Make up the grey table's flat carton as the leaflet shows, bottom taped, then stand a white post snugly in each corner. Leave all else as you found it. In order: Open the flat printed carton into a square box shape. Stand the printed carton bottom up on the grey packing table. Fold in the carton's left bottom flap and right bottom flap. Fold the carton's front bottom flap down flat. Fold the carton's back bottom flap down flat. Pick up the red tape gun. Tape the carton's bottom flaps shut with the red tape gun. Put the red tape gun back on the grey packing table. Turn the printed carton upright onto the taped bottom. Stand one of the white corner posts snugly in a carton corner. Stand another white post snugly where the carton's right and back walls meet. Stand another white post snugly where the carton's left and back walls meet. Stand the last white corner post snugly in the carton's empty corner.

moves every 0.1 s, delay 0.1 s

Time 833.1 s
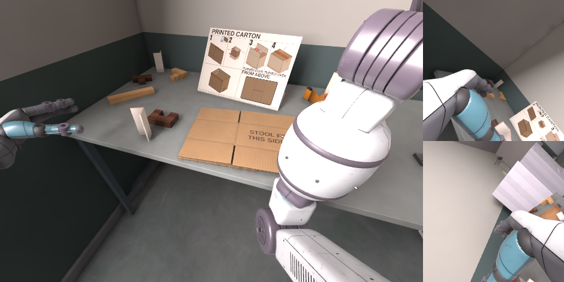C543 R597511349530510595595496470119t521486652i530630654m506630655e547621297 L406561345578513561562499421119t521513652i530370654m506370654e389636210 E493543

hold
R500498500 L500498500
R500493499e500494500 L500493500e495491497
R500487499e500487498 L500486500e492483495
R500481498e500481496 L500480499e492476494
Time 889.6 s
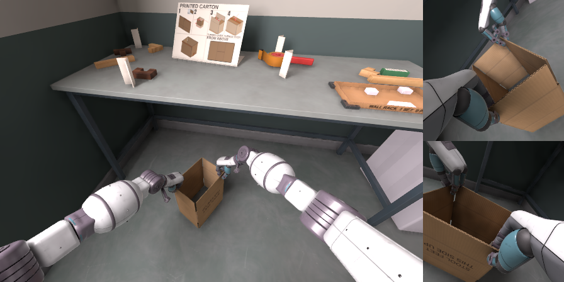C543 R515709404492599489422501562000t522548653i525567654m509555579e580612300 L448709383486598511438500422000t522451653i525432655m509444578e387611267 E493543

R502469489500502500500 L501469494499502500500e483486499
R505471479500504501500e541497485 L502470490499504500500
R506473471500505501500e546497480 L503473486500506500500
R507475465499506500500 L504475481500507500500
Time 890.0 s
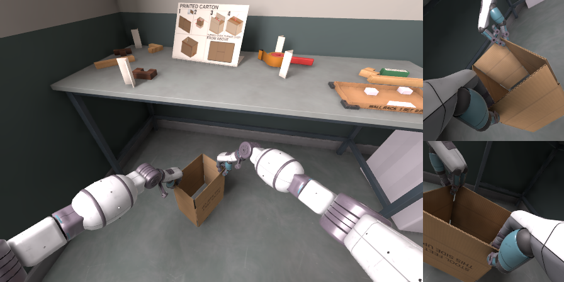C543 R515696400491599490424500565000t522548653i525567654m509555579e594611296 L449696381487598511436500423000t522451653i525432655m509444578e380606266 E493543

R506475463499507500500 L504475481499507500500
R506475464499508501500 L504474482499507500500
R506475464500507501500 L504474482499508500500
R507475463500507501500 L504474481500508500500
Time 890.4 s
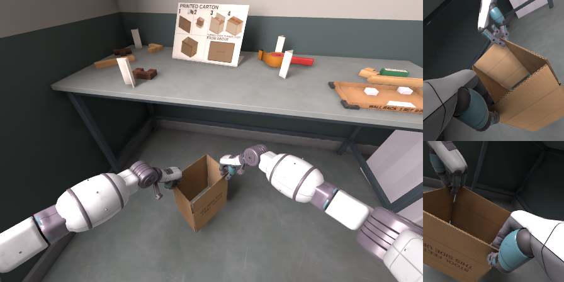C543 R518685385490599490431500572000t522548653i525567654m509555579e612610286 L450685374487598513428500430000t521451653i525432655m509444578e372601262 E493543

R507474463499507500500 L505475481500508499500
R506474464499507500500 L504476481499507499500
R506475464499507500500 L504475481499507500500
R507476463499507500500 L504475481499508500500e486483497
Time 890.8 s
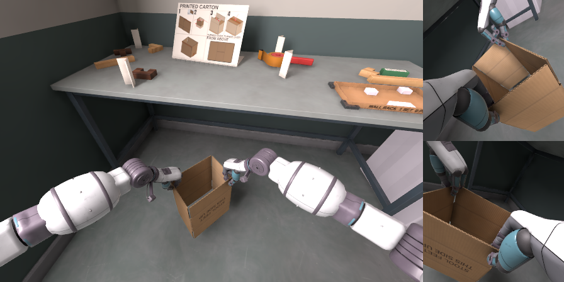C543 R521674370489599492439500579000t522548653i525567654m509555579e624609275 L452675366489598514421500438000t521451653i525432655m509444578e365595259 E493543

R507475463499507500500 L504474481499508500500e486483497
R506475464500507500500 L504474482499507500500e487484497
R505477466500506500500 L504477483499506500500
R504485478499504500500 L502485490500504500500
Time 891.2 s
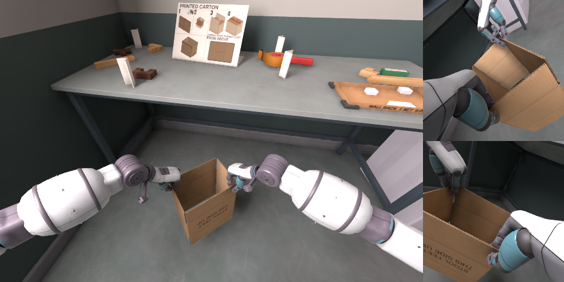C543 R523664355488599493448500585000t522548653i525567654m509555579e634606265 L454664358491598515415500447000t521451653i525432655m509444578e360589257 E493543

L500495496499502500500
hold
hold
R503477497500502500500e507490503 L505477503500503500500
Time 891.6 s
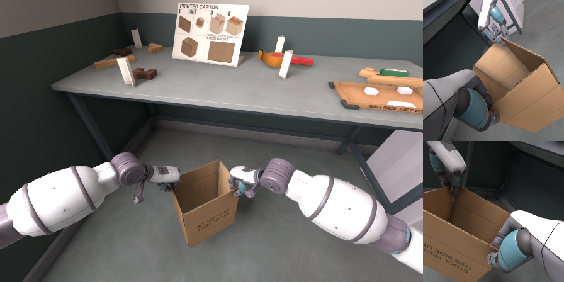C543 R524660349488599493451500587000t522548653i525567654m509555579e637605261 L455660355491599515413499451000t521451653i525432655m509444578e358587257 E493543

R506454494500505500500e512483504 L509453506500505500500
R508441493500506500500e513480505 L510440509500506500500
R508444492500506500500e511482506 L510443508500506500500
R507444493500506500500e510482508 L510444508500506500500
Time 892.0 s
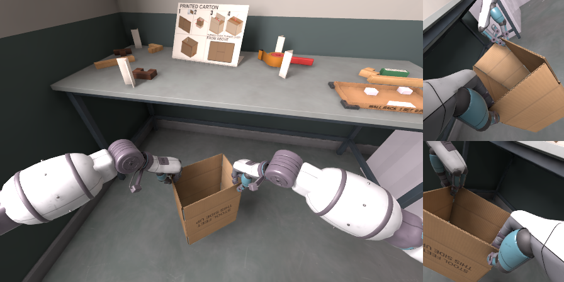C543 R526645347487599494456500590000t522548653i525567654m509555579e640600263 L457646357492598515410500456000t521451653i525432655m509444578e357581261 E493543

R507444492499506499500e508482510 L510444508500507500500
R507444493499506500500e506481511 L511444508500507500500
R507445493499506500500e505482512 L510445508499506500500
R507446493500506500500e504482514 L510447507499506500500
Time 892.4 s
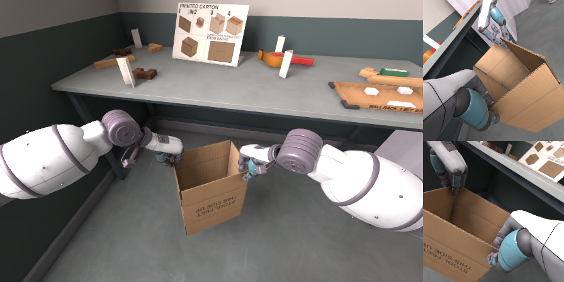C543 R530622344487599495464500593000t522548653i525567654m509555579e644592266 L462622360494598517407500465000t521451653i525432655m509444578e358573268 E493543

R506446493500505499500 L510446508500506500500
R506447493499505499500t500510497 L511447508500506500500
R506447494499506500500 L510447507499505500500e509478520
R506448494500506500500 L510448507499505500500e510477520
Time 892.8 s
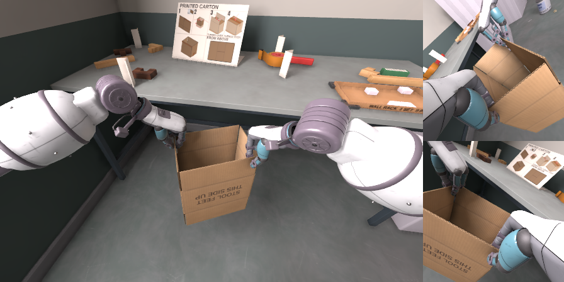C543 R532599341487599496472500596000t522548653i525567654m509555579e646585272 L466599363495598517404500473000t521451653i525432655m509444578e361565276 E493543

R506448494500505500500 L510449507500506500500e511477520
R506449494499505500500 L511450507500506500500e513478521
R505449494499505500500 L511449507500506500500e514477521
R505449494499505499500 L511448507500505500500e516477521
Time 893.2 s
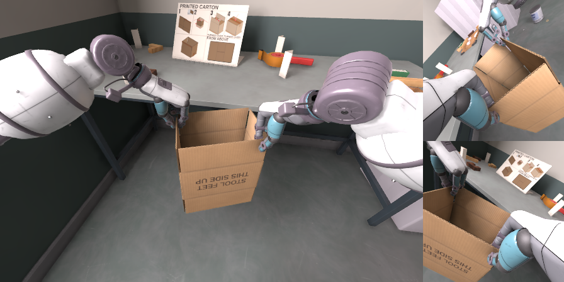C543 R535578339486599497480500598000t521548653i525567655m509555579e644578280 L471578366497599517402500481000t521451653i525432655m509444578e365555285 E493543

R505452494500505499500 L510452506500505500500e515477519
R503469496 L506469504
R501489499500501500500
hold
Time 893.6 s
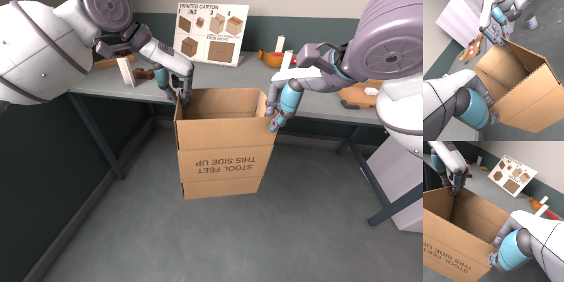C543 R537560337486599499487500599000t522548653i525567655m509555579e641570289 L474560368498599517401500487000t521451653i525432655m509444578e370547292 E493543

R500500501499500500500
hold
R500500499
hold
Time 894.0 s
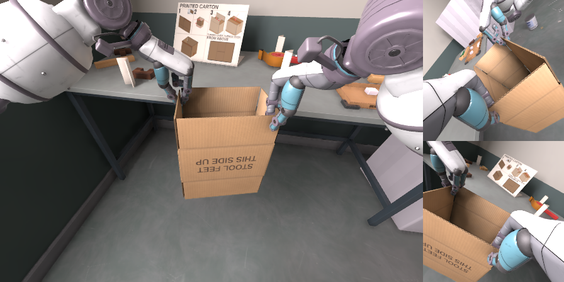C543 R537559337486599498487501599000t521548653i525567655m509555579e641570289 L475560368498599517401500487000t521451653i525432655m509444578e371547292 E493543

hold
R500498500 L500498500t502490497
R500494500e499496499 L501494500e505502501
R500489500501500500500e498491498 L501488500e508502501
